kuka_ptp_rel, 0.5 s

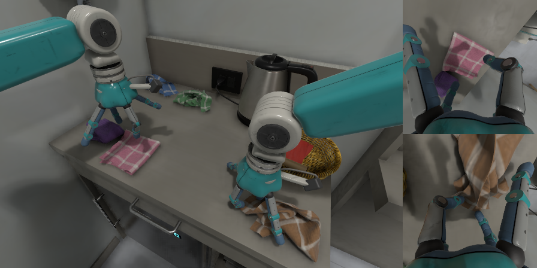R joints 70 13 -105 72 77 -55 -45, 395 -39 149, 0 0 -100, -57 82 0, 31, tips 0 -23 123, 92 0 112, 0 22 123, -94 0 110. L joints 33 31 -30 84 43 -97 91, 475 275 235, 0 -1 -100, -51 -86 1, 67, tips 0 40 123, 97 0 108, 0 -40 123, -96 0 108. Torso joints 559. Base. Head 13 41. Camera 158 18 531, 73 16 -66, 22 -98 0

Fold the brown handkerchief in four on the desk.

R: PTP_REL {A1 -0.85, A2 -0.77, A3 -0.08, A4 -1.81, A5 -0.02, A6 0.40, A7 -0.95}
R: GRIP(32.0)
L: PTP_REL {A1 0.03, A2 -0.02, A3 -0.01, A4 -0.07, A5 0.00, A6 0.02, A7 -0.02}
L: GRIP(67.0)
